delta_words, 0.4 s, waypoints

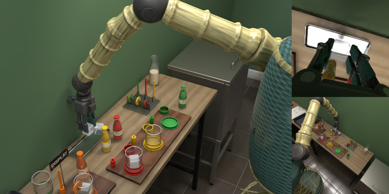R -265 1007 1233, -1 100 0, 51 0 86, 41. Base. Camera 1946, 0 57 82, 100 0 0

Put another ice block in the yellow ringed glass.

R right 44 up 79 near 6 tipaway 0 close 10 B500500500
